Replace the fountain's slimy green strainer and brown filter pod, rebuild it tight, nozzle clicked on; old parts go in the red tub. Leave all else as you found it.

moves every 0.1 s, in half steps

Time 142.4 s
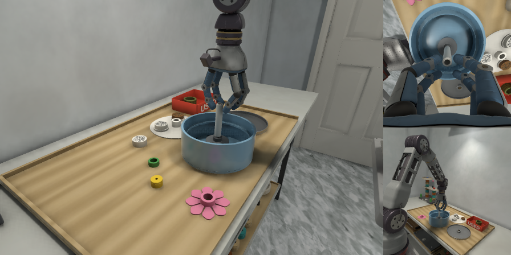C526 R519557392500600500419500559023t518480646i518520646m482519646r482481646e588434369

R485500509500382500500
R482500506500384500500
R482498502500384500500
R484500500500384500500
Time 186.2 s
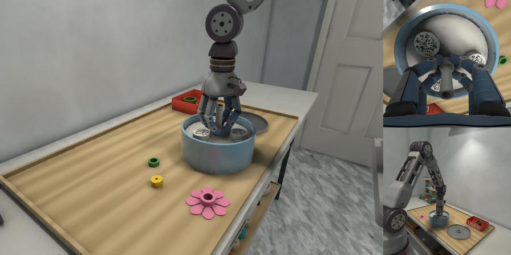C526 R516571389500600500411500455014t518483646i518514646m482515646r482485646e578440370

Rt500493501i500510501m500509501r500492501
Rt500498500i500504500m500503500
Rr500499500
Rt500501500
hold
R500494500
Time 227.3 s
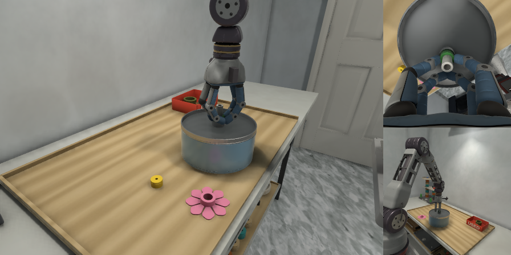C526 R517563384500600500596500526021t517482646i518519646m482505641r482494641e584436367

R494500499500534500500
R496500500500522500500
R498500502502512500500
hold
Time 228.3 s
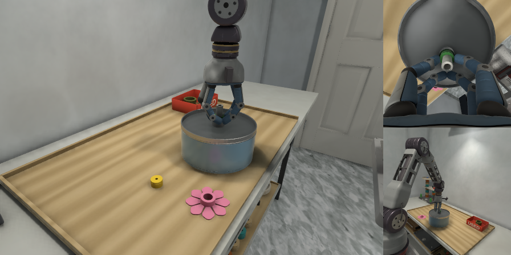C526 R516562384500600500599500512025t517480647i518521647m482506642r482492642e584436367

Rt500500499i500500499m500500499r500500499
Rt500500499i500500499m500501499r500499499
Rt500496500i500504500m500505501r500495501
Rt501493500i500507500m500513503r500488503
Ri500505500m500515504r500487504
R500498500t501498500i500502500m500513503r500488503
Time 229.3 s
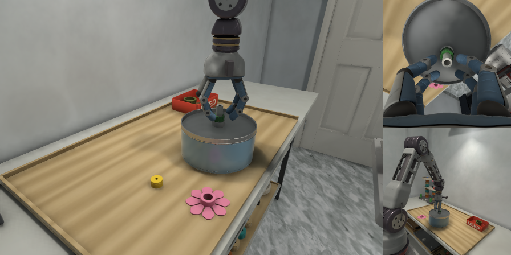C526 R517558384500600501599500512036t518474646i518526646m482524646r482476646e587434366

R498434496498482500500t500503500i500497500m500499500r500501500
R497450492498460500500t500505499i500493498m500493498r500507498
R497468486500430500500t500500501i500499500m500499500r500500501
R496478476500404500500t500499500i500500501m500499500r500500501
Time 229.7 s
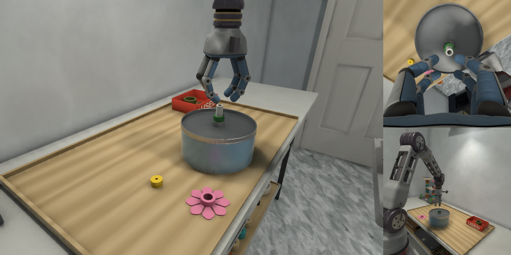C526 R516547383500600500593500538028t518477646i518522645m482521646r482479645e593432364

R493492469500390498500t500500501m500502501
R490502461500386498500t500501500
R487514451498384500500
R487524445498384500500
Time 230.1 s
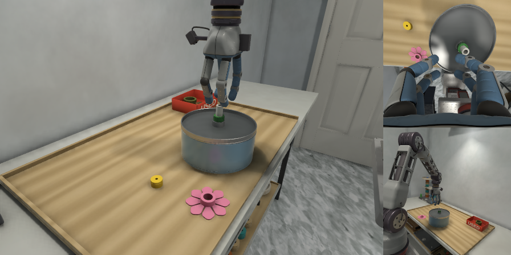C526 R515546376500600501548499588031t518477647i518523647m482522646r482477647e592432361

R487532443498386500500
R489536443498386500500
R489536443498386500500
R488536441500386500500
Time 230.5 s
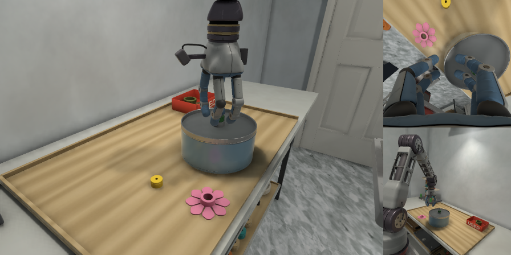C526 R512553363500600500461500592031t518477647i518523647m482523647r482477647e587434358

R486536441500386500500
R487536443498386500500
R487540445498386500500
R489542447498386500500
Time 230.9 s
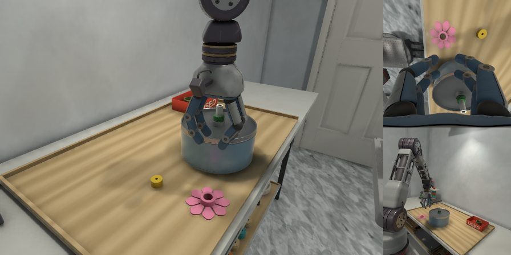C526 R510560353500600500411500546031t518477647i518523647m482523647r482477647e581437353

R489548451498386500500
R490552457498386500500
R493556467498384500500
R496556476500386500500
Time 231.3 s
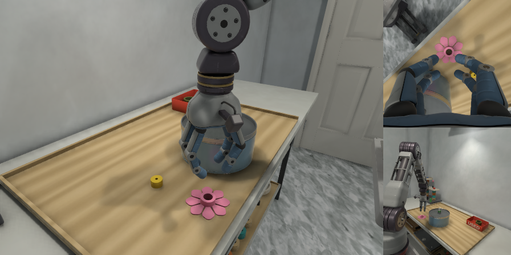C526 R508571343500600500409500458031t518477647i518523647m482523647r482477647e573441349

R497550488500404500500
R499542494500426500500
R500530498498456500500
R500520500
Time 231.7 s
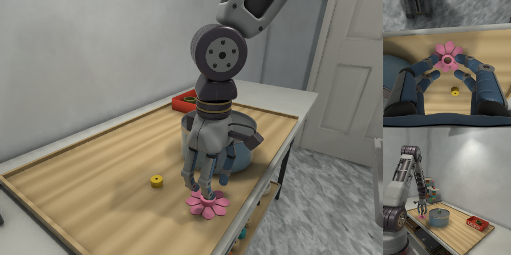C526 R507580341500600500443500418031t518477647i518523647m482523647r482477647e568445347

hold
hold
hold
hold
R500514498
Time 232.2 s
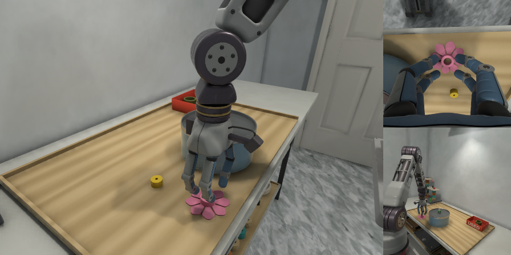C526 R507581341500600500444500417031t518477647i518523647m482523647r482477647e567446347

R498526498t500502500i500497500m500498500r500502500
R498534500t500505500i500494500m500495500r500506500
R500530500
R500522500t500505500i500494500m500495500r500506500
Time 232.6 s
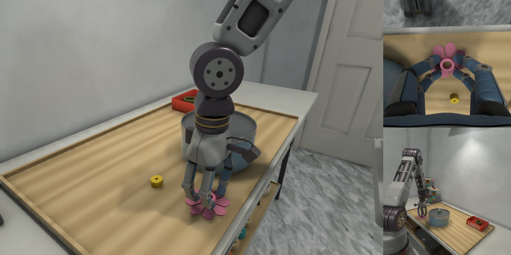C526 R507587341500600500444500417022t518481647i518519647m482519647r482481647e563449347

R500508500t500505500i500494500m500495500r500506500
Rt500505500i500494500m500495500r500506500
Rt500505500i500494500m500495500r500506500
Rt500505500i500497500m500495500r500503500
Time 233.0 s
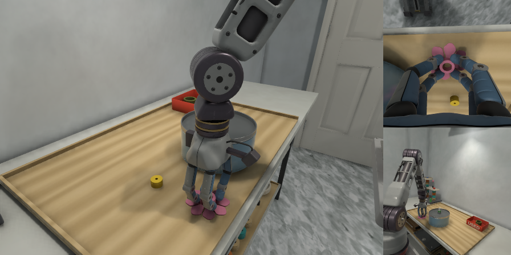C526 R507588341500600500444500417011t518486647i518514647m482514647r482487647e563449347

Rt500503500i500499499m500495500r500500499
Rt500502498i500494497m500496498r500506497
Rt500505497i500488495m500492496r500511495
Ri500489496r500511496
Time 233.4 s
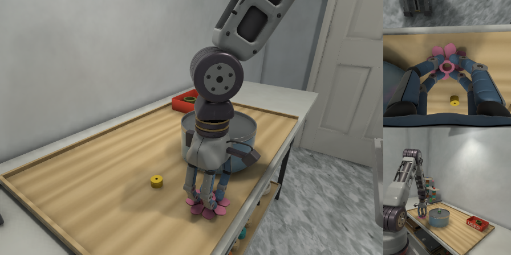C526 R507588341500600500444500417007t519488646i518511646m482511646r482488646e563449347

Ri500491497r500509497
Ri500493498m500494498
R500492500
R500478500i500492497
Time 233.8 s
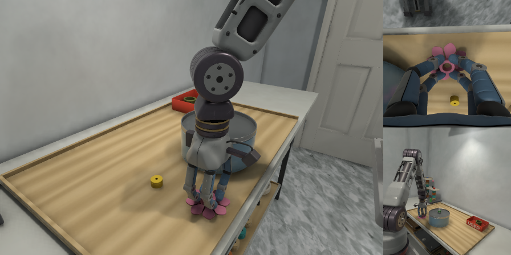C526 R507588341500600500444500417006t519489646i518511647m482511646r482489646e563449347

R500452500
R498422500
R500402504
R501398512
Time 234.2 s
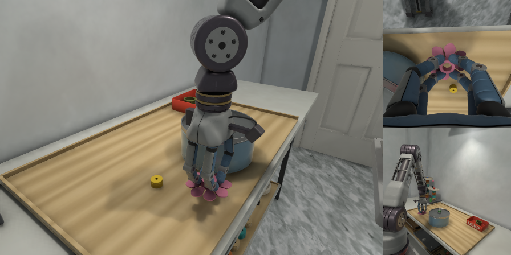C526 R507574341500600500444500417006t519489646i518511647m482511646r482489646e572442348

R507406531
R511416557
R516428583
R519442599
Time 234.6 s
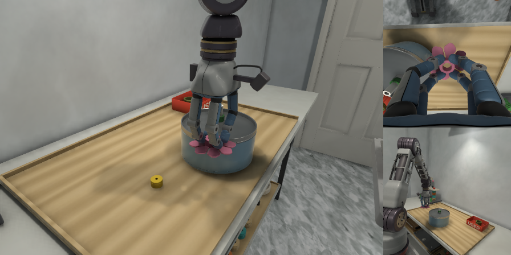C526 R509558349500600500444499417006t519489646i518511647m482511646r482489646e583435353

R520452607
R523458610
R520460609
R520462605
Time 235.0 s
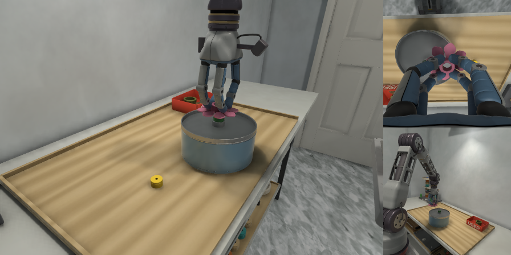C526 R513547374500600499444499417006t519489646i518511647m482511646r482489646e591432361

R516476589
R514498567
R508518541
R504530520
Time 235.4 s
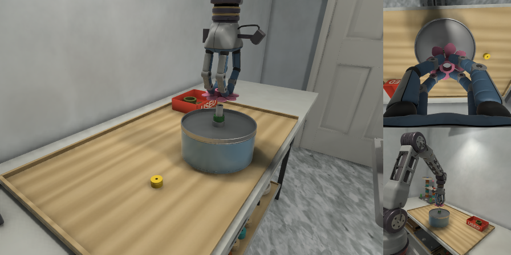C526 R516545387500600499444499417006t519489646i518511647m482511646r482489646e592432366

R501528506
hold
hold
hold
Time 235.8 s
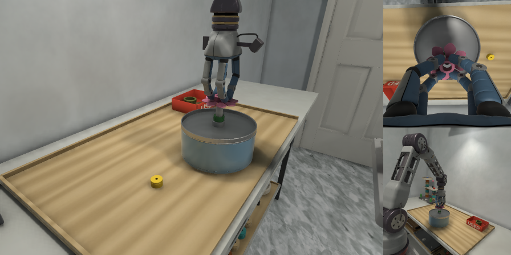C526 R516549389500600500444500417006t519489646i518511647m482511646r482489646e590433366

R500506500
R500512500
R500518500
R500518500m500493497r500507498
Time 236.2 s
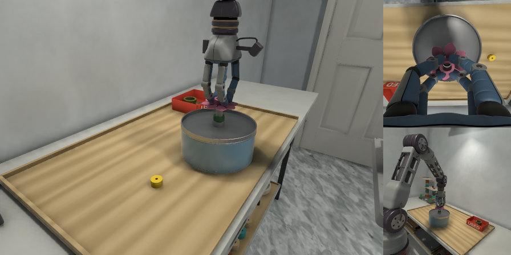C526 R516551389500600500444500417006t519489646i518511647m482511646r482489646e589433367

R500514500
hold
hold
hold
R500512500
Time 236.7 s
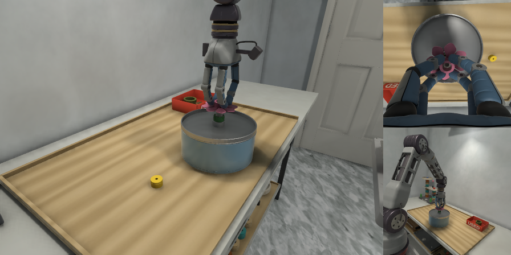C526 R516553389500600500444500417006t519489646i518511646m482511646r482489647e589434367

R500522500
R502528500
R502524498t500503499i500494498m500495498r500506498
R500518500t500501499i500498499m500498499r500502499
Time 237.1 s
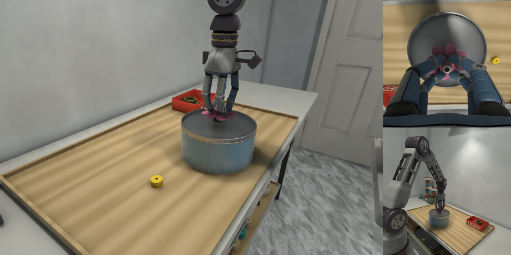C526 R516557389500600500444500417006t519489646i518511646m482511646r482489647e586435368

R500510500t500499500i500501500m500501500r500499500
R500502500
R500500500t500499500i500501500m500501500r500499500
Rt500499500i500501500m500501500r500499500
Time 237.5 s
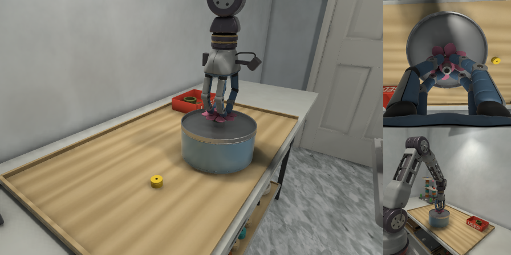C526 R516558389500600500444500417009t519487646i518512647m482512646r482487647e586435368

Rt500496500i500503500m500503500r500497500
Rt500492500i500509500m500508500r500491500
Rt500488500i500513499m500513500r500487499
Rt500493501i500510500m500509501r500491500
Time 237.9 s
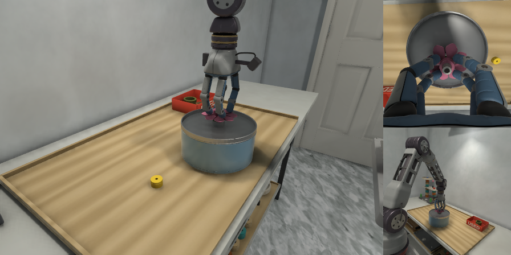C526 R516558389500600500444500417028t519478646i518521646m482521646r482478646e585435368

Ri500504500r500496500
R500488500m500500501
R500474500t500499500i500501500m500501500r500499500
R498452498t500497500i500503500m500503500r500497500
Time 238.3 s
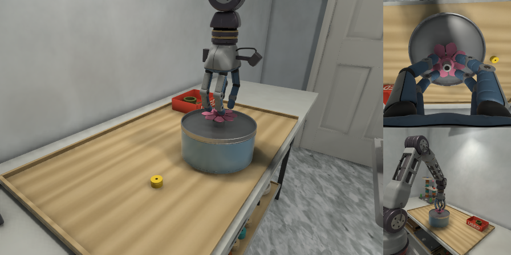C526 R516555389500600500444500417032t519476647i518524646m482524647r482476646e587435368

R493438495
R481442486r500498500
R465464473
R446496459
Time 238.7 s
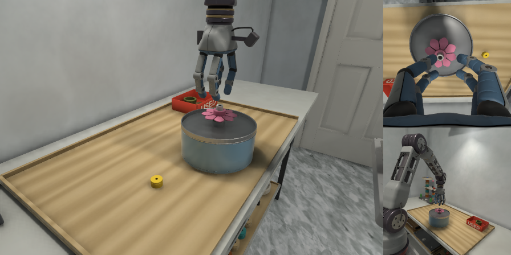C526 R511545385500600500444500417037t519474647i518527646m482527647r482473647e590433365

R429522446
R416544438
R416552436
R416556436
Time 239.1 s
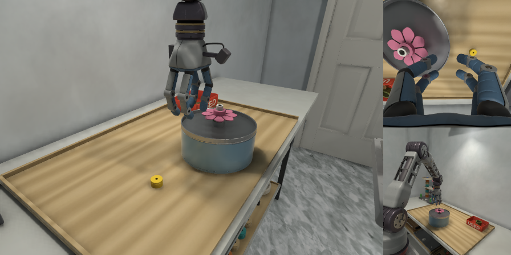C526 R497552374500600500444500417037t519474647i518527646m482527647r482473647e576440362

R416556436
R418562437
R424570443
R440580456
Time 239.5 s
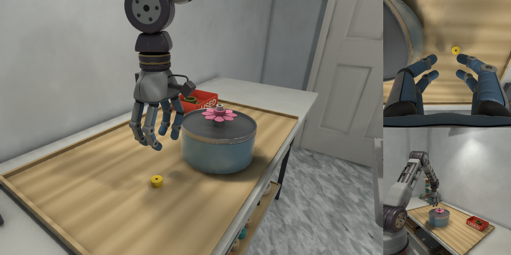C526 R479567360501600500444500417037t519474647i518527646m482527647r482473647e560451358

R459586468
R478574482
R491552493
R498526500
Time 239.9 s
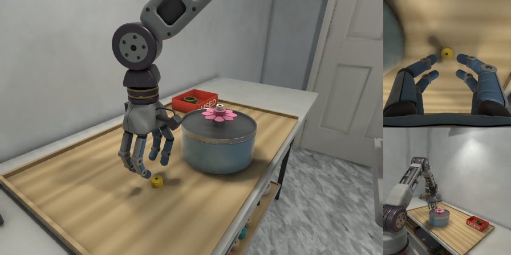C526 R475580357500600500444500417037t519474647i518527646m482527647r482473647e551461356

R500512502
R500504500
R500502500
hold
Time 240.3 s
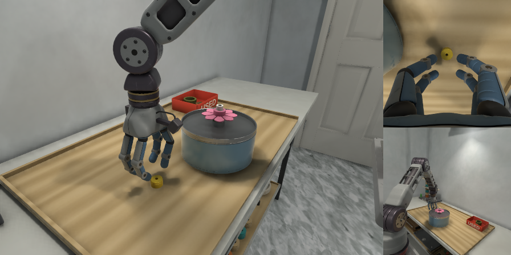C526 R475581357500600500444500417037t519474647i518527646m482527647r482473647e550462356

hold
R500514500
R500530500t500502500i500499500m500497500r500502500
R502540502t500506500i500495500m500494500r500505500
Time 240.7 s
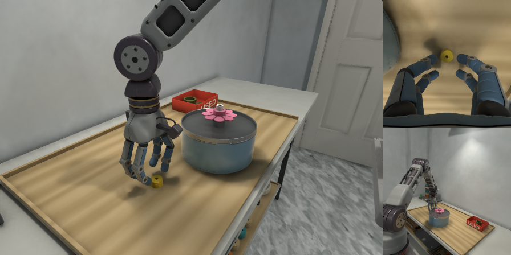C526 R475585357500600500444500417036t519475647i518526646m482525647r482474646e549463356

R500534502t500509500i500492500m500491500r500508500
R500522500t500511500i500489500m500489500r500510500
Rt500506500i500489500m500494500r500511500
Rt500500499i500501500m500494500r500505500
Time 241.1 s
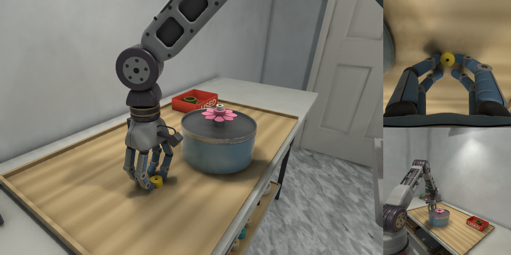C526 R475589357500600500444500417023t519481648i518521648m482516647r482485647e547465356

R500502500t500502499i500497499m500498500
Rt500509497i500490496m500492497r500505497
Rt500514496i500483494m500486494r500512495
Rt500516494i500478492m500483492r500516493
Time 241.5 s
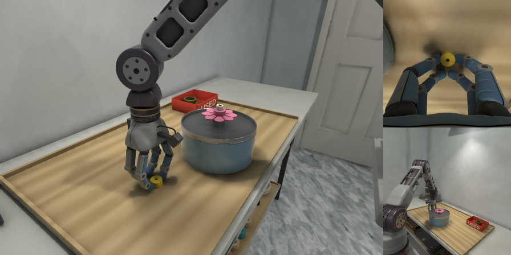C526 R475589357500600500444500417022t519483647i518521647m482506644r482492644e547465356

Rm500488494r500512495
hold
R500492500t499523489i500466483m500480488r500520488
R500478500t499534480i500452469m500467475r500533475
R500454500t500537477i500450465m500464471r500536472
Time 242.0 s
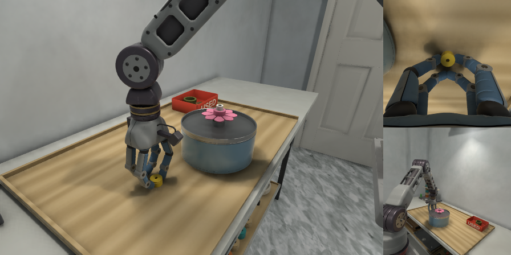C526 R475587357500600500444500417020t518484647i518520647m482504642r482494642e548464356

R500426500i500449464r500536472
R507406507t500537476i500448463m500464470r500537471
R520402520t500537476i500447461m500463469r500537470
R540412536t500538476
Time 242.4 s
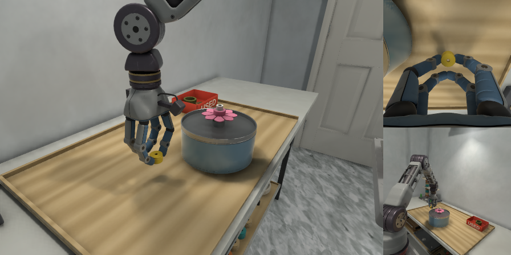C526 R477570359500600500444500417020t518485646i518520647m482504642r482495642e556456356

R557424551i500446460m500462468r500538469
R570434564t500538475i500446459m500462467r500539468
R579444569
R581448571
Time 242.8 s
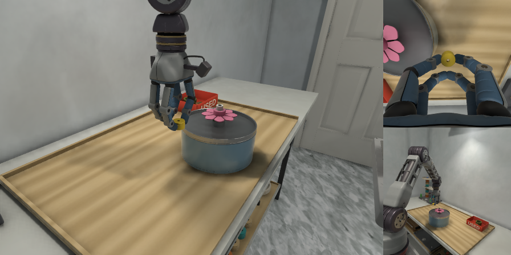C526 R488557369499600500444499417020t519485646i518520647m482504642r482495642e570444361

R581450573
R579452571
R575456567
R564472556
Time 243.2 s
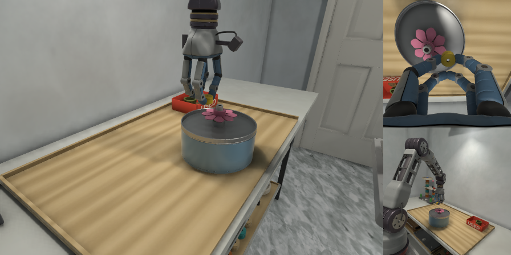C526 R504548383499600500444499417020t519485646i518520647m482504642r482495642e584435366

R548494544
R529516527
R513526513
R504526504
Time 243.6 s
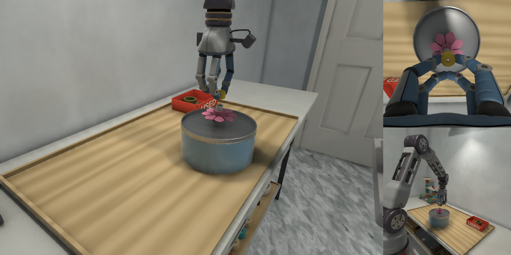C526 R512547391500600500444500417020t519485646i518520647m482504642r482495642e588434368

hold
R500504500
hold
hold
R500506500
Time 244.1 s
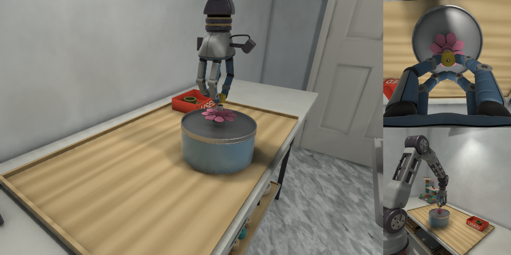C526 R513550392500600500444500417020t519485646i518520647m482504642r482495642e587434368

R500512502
R500518502
R500518500
R500514500
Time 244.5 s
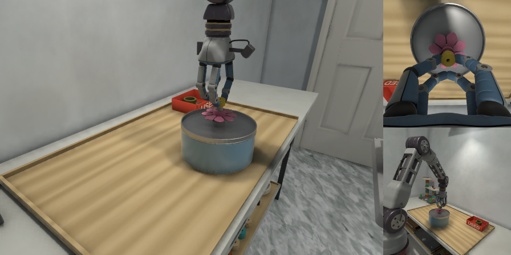C526 R513553392500600500444500417020t519485646i518520647m482504642r482495642e586435369

R500508500
hold
hold
Ri500445458m500461466r500539467
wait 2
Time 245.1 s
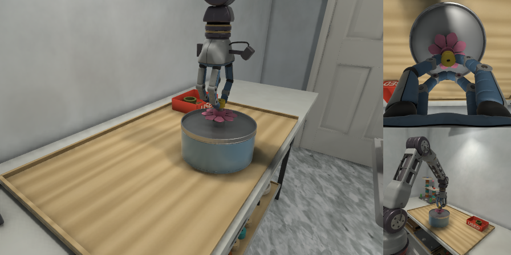C526 R513553392500600500444500417019t519485646i518520646m482504642r482495642e585435369

R500512500
R500522500
R500528500
R500530500
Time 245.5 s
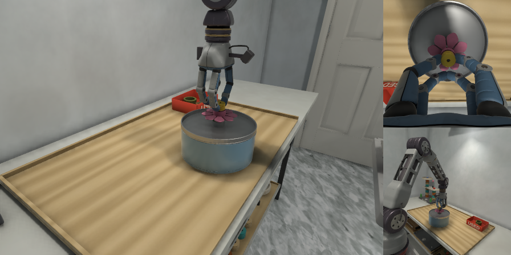C526 R513556392500600500444500417019t519485646i518520646m482504642r482495642e584436369

R500526500t499539474i500444456m500460464r500540465
R500522500502500500500t499540472i500445457
hold
hold
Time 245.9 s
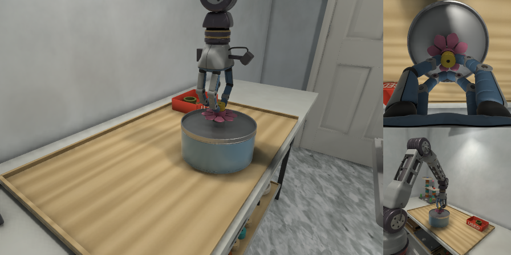C526 R513556392501600500444500417019t518485645i518520646m482504642r482495642e584436369

hold
R500508500
R500496500
R500496500
hold
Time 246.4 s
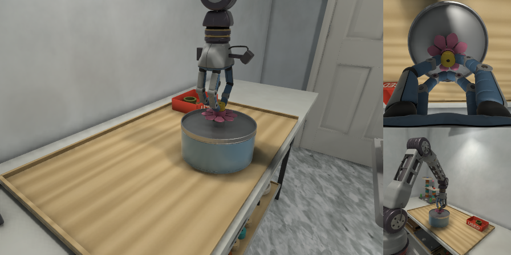C526 R513556392501600500444500417019t518485645i518520646m482504642r482495642e584436369

hold
Rt500523489i500466484m500476485r500524485
R498500500t500501500i500499500m500499500r500501500
R500502500t500499500i500499500m500500501r500500501
Ri500500499m500500499r500500499
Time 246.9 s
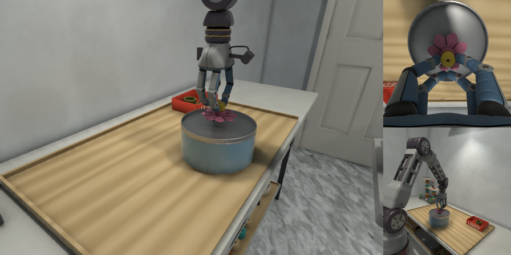C526 R513555392500600500444500417024t518482646i518522647m482506644r482493644e584436369

R500502500t500500499i500499500m500500499r500500499
Ri500500499m500500499
Rt500496500i500503500m500504500r500496500
Rt500490500i500508500m500514502r500486502
Rt500489501i500508500m500517503r500485503
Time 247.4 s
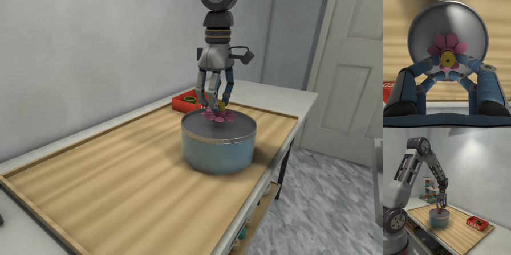C526 R513556392500600500444501417031t518478646i518525646m482510643r482488643e584436369

Rt500495501i500504500m500515503r500487503
R500492500t500500501i500499500m500509502r500492502
R500482500m500505501
R500460500i500497500
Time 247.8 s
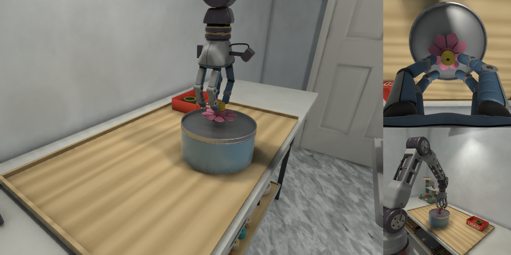C526 R513554392500600501444501417039t518473647i518528646m482525646r482475646e585436369

R502440498i500499500m500502500r500498500
R515422489t500496500i500503500m500505500r500494500
R528416479t500492500i500507500m500508500r500491500
R540416472t500490500i500510500m500511500r500489500
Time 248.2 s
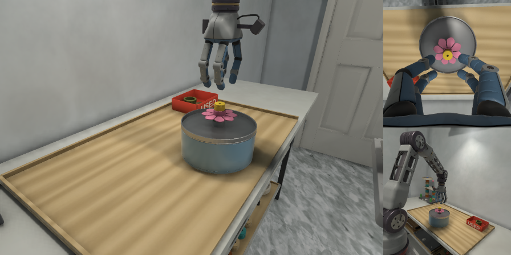C526 R516538389500600501444500417047t518468647i518531646m482531647r482468646e594431365

R543424468t500489500i500512500m500512500r500489500
R539440470t500491500i500510500m500510500r500490500
R530456477i500507500
R519480486
